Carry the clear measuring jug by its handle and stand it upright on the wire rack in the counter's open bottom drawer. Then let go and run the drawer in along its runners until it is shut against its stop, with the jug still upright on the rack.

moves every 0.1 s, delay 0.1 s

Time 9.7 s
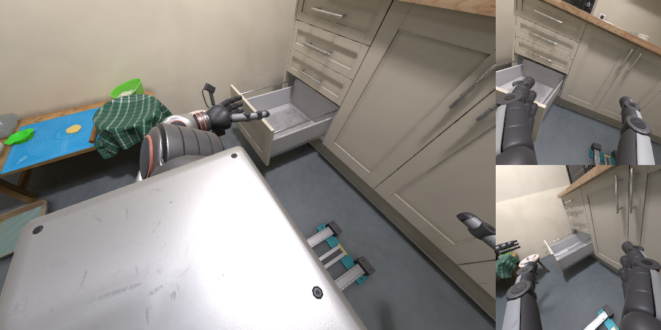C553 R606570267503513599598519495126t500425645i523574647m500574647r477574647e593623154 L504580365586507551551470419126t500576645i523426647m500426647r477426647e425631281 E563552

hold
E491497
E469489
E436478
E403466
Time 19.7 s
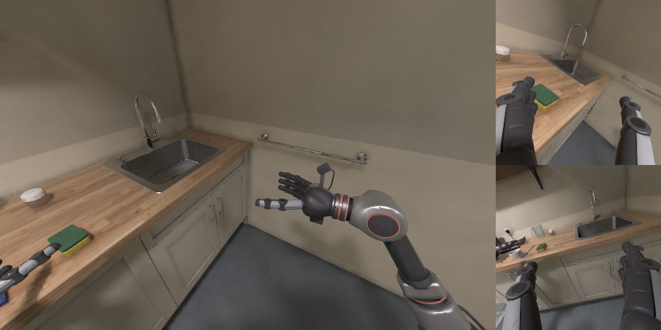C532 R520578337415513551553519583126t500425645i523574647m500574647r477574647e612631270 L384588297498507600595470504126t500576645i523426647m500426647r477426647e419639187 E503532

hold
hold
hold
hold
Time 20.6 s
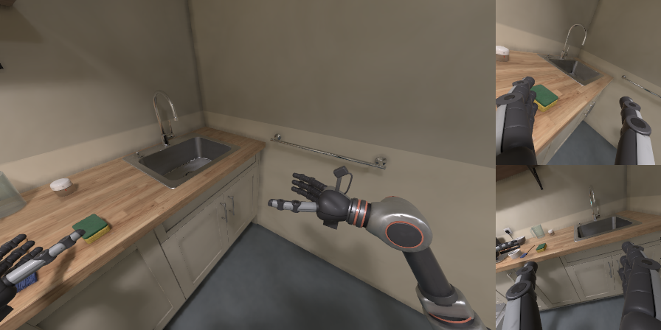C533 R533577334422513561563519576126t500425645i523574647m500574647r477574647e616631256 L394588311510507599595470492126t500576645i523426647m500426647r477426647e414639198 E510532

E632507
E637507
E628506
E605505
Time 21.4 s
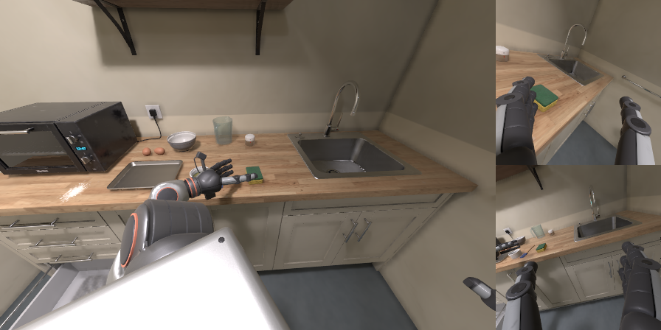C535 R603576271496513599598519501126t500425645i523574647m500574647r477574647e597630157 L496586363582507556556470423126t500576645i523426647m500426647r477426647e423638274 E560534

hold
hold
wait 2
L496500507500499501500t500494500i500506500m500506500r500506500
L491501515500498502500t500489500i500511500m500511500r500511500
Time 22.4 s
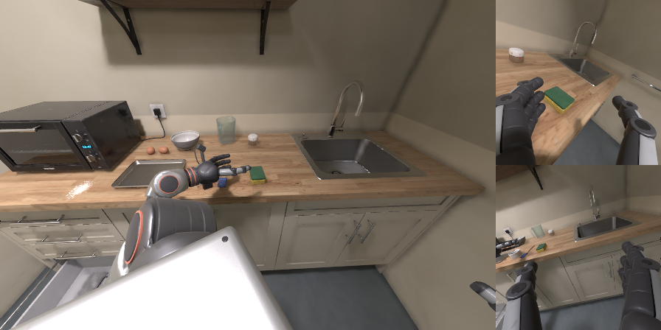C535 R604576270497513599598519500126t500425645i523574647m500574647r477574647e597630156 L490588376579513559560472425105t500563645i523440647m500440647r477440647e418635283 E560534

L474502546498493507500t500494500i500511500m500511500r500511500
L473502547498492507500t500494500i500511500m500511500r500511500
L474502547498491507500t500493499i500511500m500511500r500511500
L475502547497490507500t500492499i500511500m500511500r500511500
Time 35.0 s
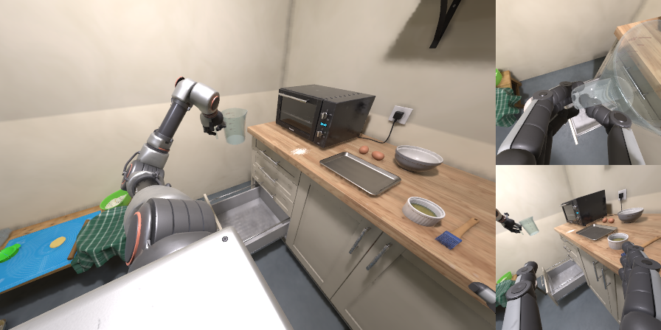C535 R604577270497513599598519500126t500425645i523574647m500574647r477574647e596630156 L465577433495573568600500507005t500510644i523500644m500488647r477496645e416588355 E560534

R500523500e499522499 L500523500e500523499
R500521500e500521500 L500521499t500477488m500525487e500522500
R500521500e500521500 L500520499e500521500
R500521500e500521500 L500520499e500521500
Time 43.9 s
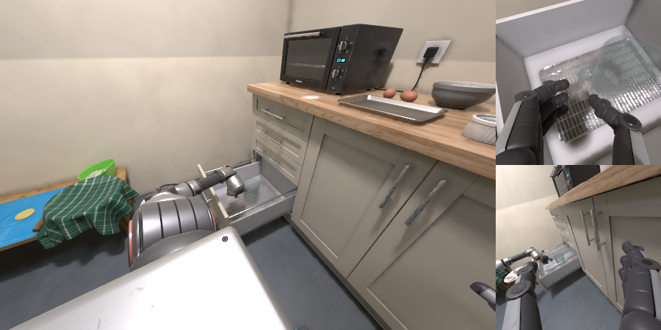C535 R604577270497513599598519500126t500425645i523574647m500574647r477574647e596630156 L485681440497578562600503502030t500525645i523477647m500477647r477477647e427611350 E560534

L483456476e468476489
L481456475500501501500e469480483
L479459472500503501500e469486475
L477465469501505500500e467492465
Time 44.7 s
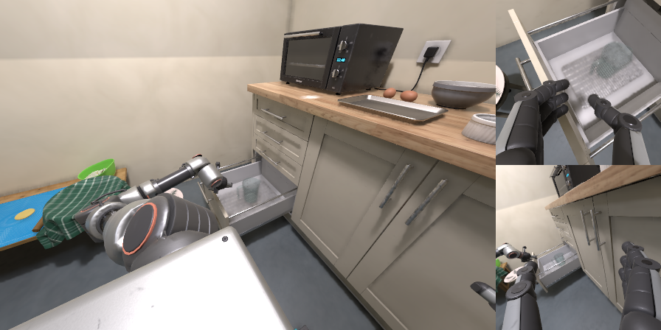C535 R604576270497513599598519500126t500425645i523574647m500574647r477574647e597630156 L466649413506577564599502489030t500525645i523477647m500477647r477477647e398603323 E560534

L469509457504516498500e495520415
L472521461504515498500e504519421
L477534470503512498500e516524435
L483543479502508498500e526529452
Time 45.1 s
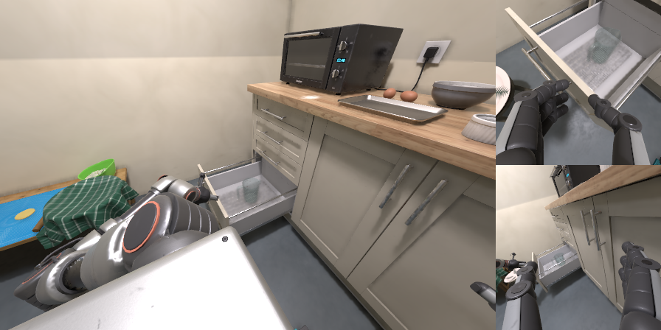C535 R604576270497513599598519500126t500425645i523574647m500574647r477574647e597630157 L454652395522573565594501467030t500525645i523477647m500477647r477477647e395612288 E560534

L491546488501504499500e524525471
L496542494501502500500e515515488
L499532497e508508496
L500519499e504505499
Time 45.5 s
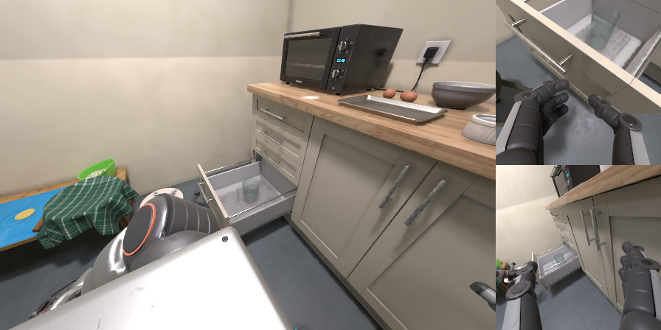C535 R604577270497513599598519500126t500425645i523574647m500574647r477574647e596630156 L449671389529571565591500459030t500525645i523477647m500477647r477477647e404621274 E560534

L500508500e502502500
Le501501500
hold
hold
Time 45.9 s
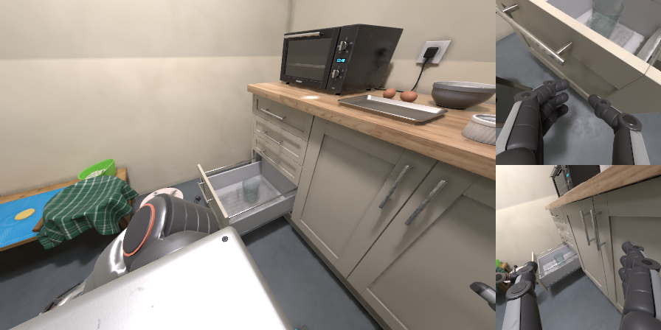C535 R604577270497513599598519500126t500425645i523574647m500574647r477574647e596630156 L449676389529571565591501459030t500525645i523477647m500477647r477477647e405623273 E560534

L505500503t500495500i500504500m500505500r500504500
L511500506i500505500m500506500r500505500
L516500509t500495500m500506500r500505500
L519499510500501500500t500495500i500505500m500506500r500505500
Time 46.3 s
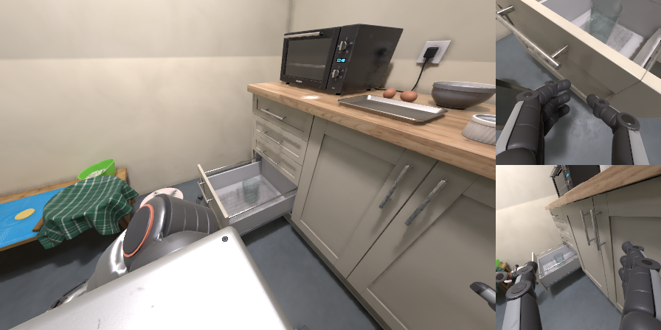C535 R604577270498513599598519500126t500425645i523574647m500574647r477574647e596630156 L452676391529571565591501459023t500521645i523480647m500481647r477480647e406624275 E560534

L522499511t500495500i500505500m500506500r500505500
L523500512t500495500i500505500m500506500r500505500
L526500513500501499500t500495500i500505500m500506500r500505500
L532499516500503499500t500498501i500505500m500506499r500505500e515514521
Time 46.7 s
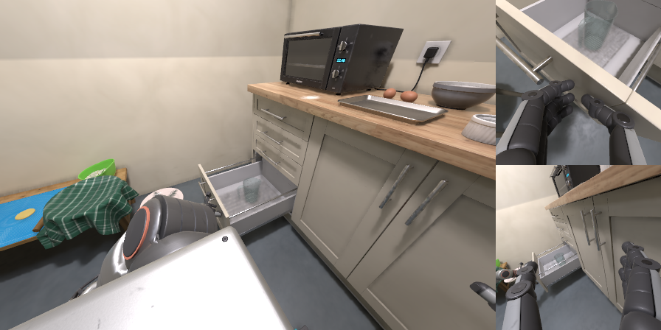C535 R604576270498513599598519500126t500425645i523574647m500574647r477574647e597630156 L462676395529571564591500458008t500512643i523485647m500487647r477486647e410629281 E560534

L536499519500503500500t500499502i500505500m500506500r500505500
L539499520501503500500t500499502i500505500m500506500r500505500
L542500520501504499500t500498501i500501500m500505500r500505500
L542500520501504499500t500496501i500501499r500505500
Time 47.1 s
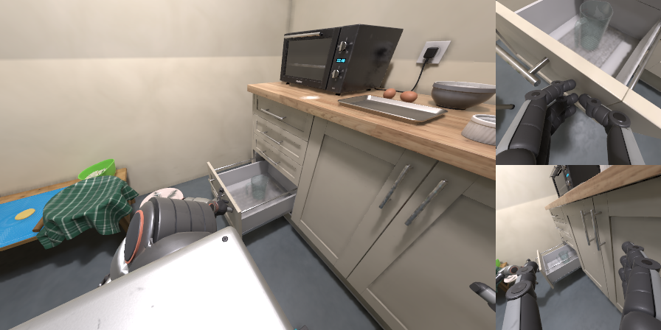C535 R604577270498513599598519500126t500425645i523574647m500574647r477574647e596630156 L477676403533570563589500454000t500509645i523487648m500493647r477491647e417635291 E560534

L541500520501504500500t500496498i500506498m500504498r500502499e523512530
L541500521500505500500e524511530
L541500521500505499500
L541500521501505499500
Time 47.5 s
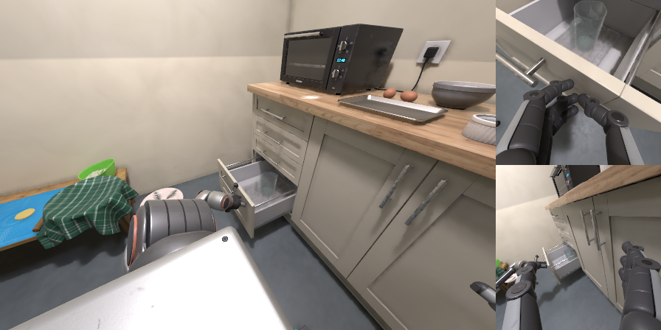C535 R604576270498513599598519500126t500425645i523574647m500574647r477574647e597630156 L494676411537570562586500449000t500508644i523484648m500494647r477494646e427640303 E560534

L541500521501504500500i500508497
L541500521500504500500t500497498i500509497r500501499e528503529
L541500521500505500500t500496498m500504498e529502528
L541500521501505499500t500495498i500509497m500505498e528500528
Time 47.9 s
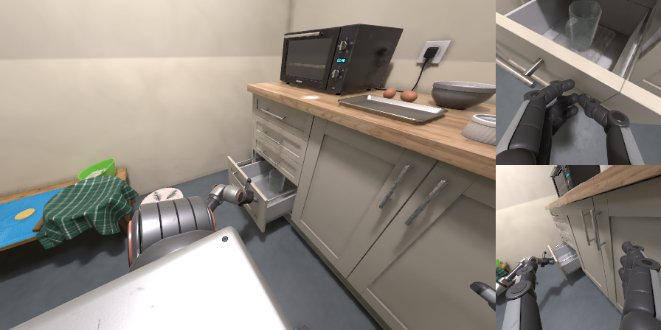C535 R604577270498513599598519500126t500425645i523574647m500574647r477574647e597630156 L511676420540569560583500444000t500508644i523485648m500494647r477495645e438642316 E560534

L540500521501505499500t500497499i500507498m500504499r500500501e528499527
L540500521501505500500t500499500i500506498m500503499r500498501e530497527
L540500521501504500500e531495527
L541500522500504500500e533493526
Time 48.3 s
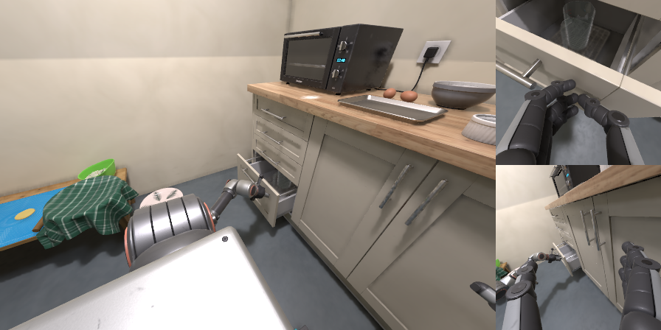C535 R604576270498513599598519500126t500425645i523574647m500574647r477574647e597630156 L528676429544568558579500439000t500508644i523487648m500493647r477494646e450641327 E560534

L540500522500505500500e534492525
L539500521501505499500
L535500518501504499500
L531500516501503500500
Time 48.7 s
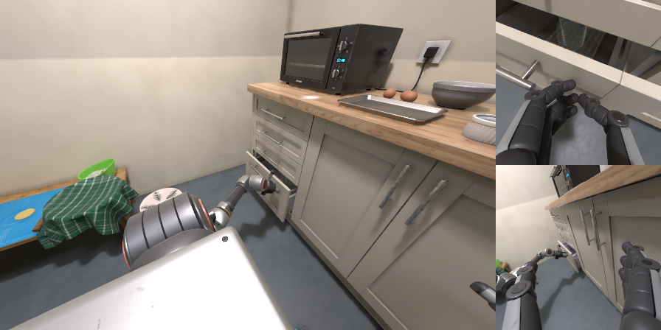C535 R604576270498513599598519500126t500425645i523574647m500574647r477574647e597630156 L545676438548568556576500435000t500508644i523487647m500494647r477493646e465638338 E560534

L524500513500502500500
L518500509500502500500
L514501507
L512500506500502500500e514496504
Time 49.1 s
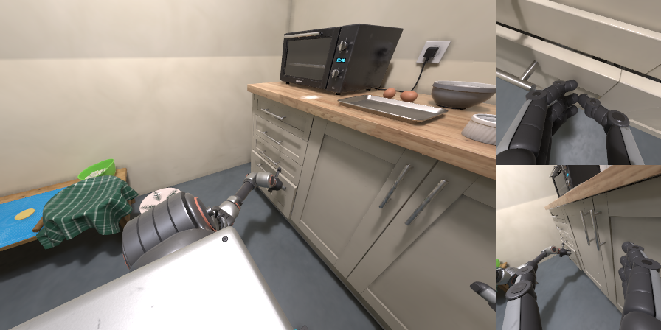C535 R604576270498513599598519500126t500425645i523574647m500574647r477574647e597630156 L554676443550568554574500432000t500508644i523489647m500494647r477493646e474633345 E560534

L511500505e513496503
L509501505
L505500503
L504499502501501499500
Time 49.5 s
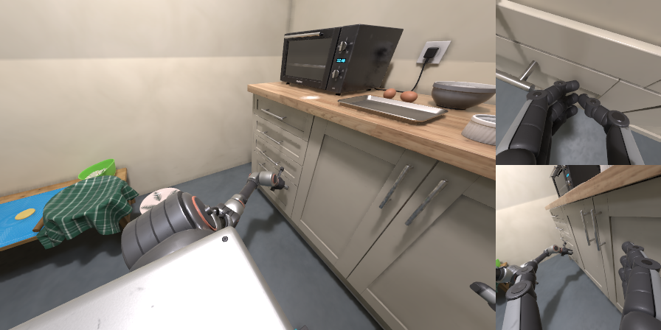C535 R604576270498513599598519500126t500425645i523574647m500574647r477574647e597630156 L558677445550568553573500432000t500508644i523492645m500494647r477493646e479632347 E560534

L504499502
L504499502500500500500
hold
hold
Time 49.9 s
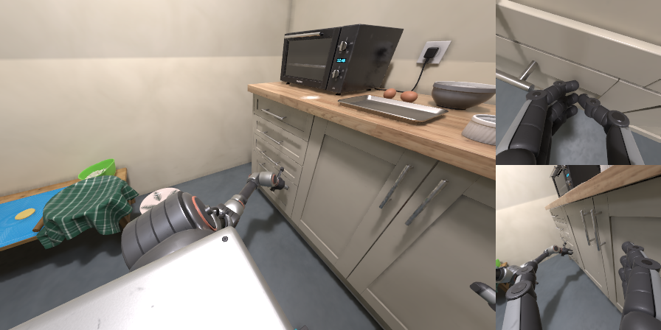C535 R604576270498513599598519500126t500425645i523574647m500574647r477574647e597630156 L558677445551567554573500432000t500508644i523491645m500494647r477493646e479632346 E560534

L498496498t500499499i500500501m500502499
L490493493t500514505i500485506m500487504r500485505
L478489485t500545507i500464506m500456505r500464506
L470486479t500563502i500446503m500446503r500440502e464512483
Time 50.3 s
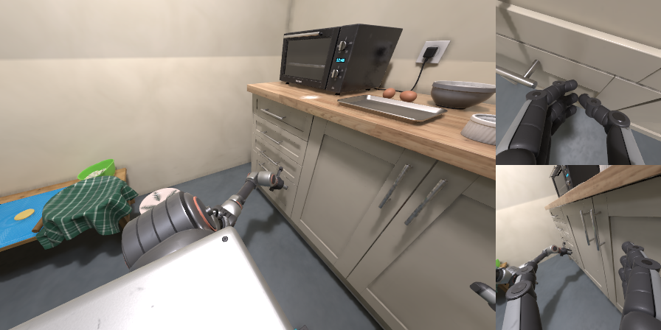C535 R604577270497513599598519500126t500425645i523574647m500574647r477574647e596630156 L555674443551567554573500432007t500513646i523485648m500489649r477487648e476633345 E560534

L467485476t500555497i500450497m500445496r500455499e463511481
L468485476i500464494m500465493r500464494e463508482
L475488481t500518494r500482495e471504486
L483492487e481502491
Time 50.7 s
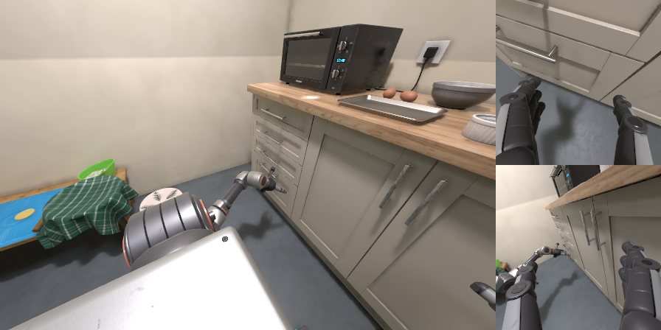C535 R604576270497513599598519500126t500425645i523574647m500574647r477574647e597630156 L541668433551567554573500432121t500569647i523431648m500431648r477434649e460637338 E560534

L491496493t500505498
hold
hold
hold
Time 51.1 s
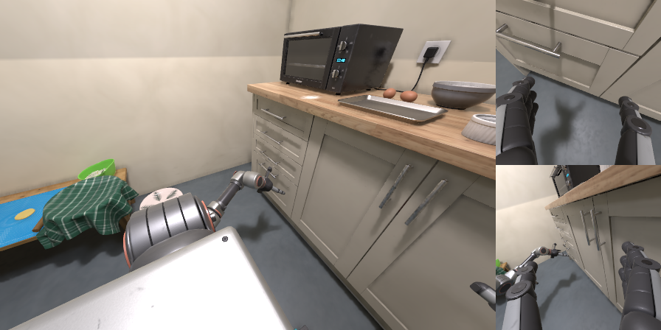C535 R604576270497513599598519500126t500425645i523574647m500574647r477574647e597630156 L538666430551567554573500431126t500575645i523426647m500426646r477427647e455638336 E560534

hold
hold
hold
hold
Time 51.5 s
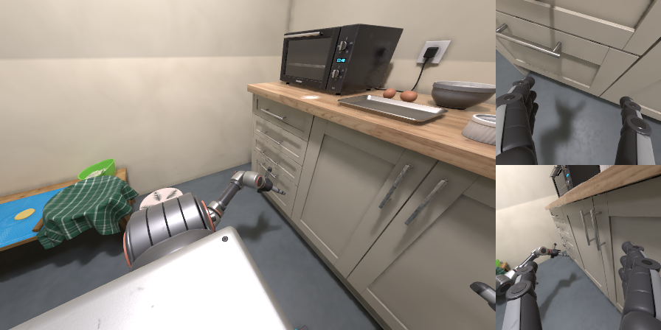C535 R604576270498513599598519500126t500425645i523574647m500574647r477574647e596630156 L538666430551567554573500431126t500576645i523426647m500426646r477427647e455638336 E560534

hold
hold
hold
hold
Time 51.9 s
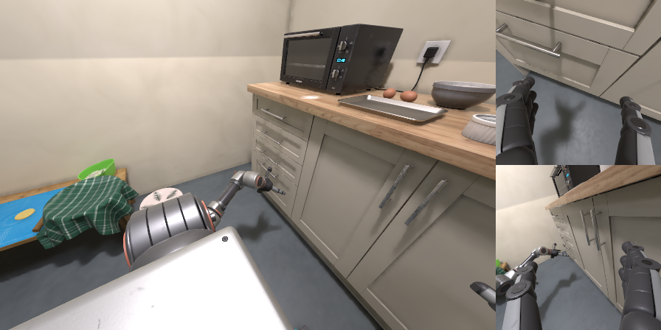C535 R604576270497513599598519500126t500425645i523574647m500574647r477574647e597630156 L538666430551567554573500431126t500576645i523426647m500426646r477427647e455638336 E560534

done
